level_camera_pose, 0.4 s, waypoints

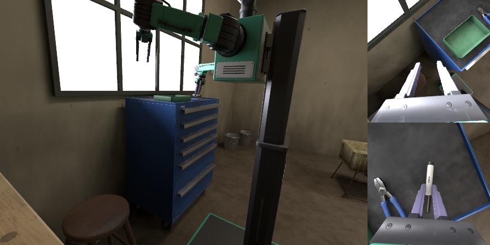R 118 68 1506, -16 94 30, 89 1 46, 16. L -231 -132 983, -17 88 44, 94 0 35, 44. Camera 1071, 1 21 98, 100 -4 0
R529517627484594530589501546016 L442467496483588544594500535044

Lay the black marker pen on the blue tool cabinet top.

R529524627484594531589500546009
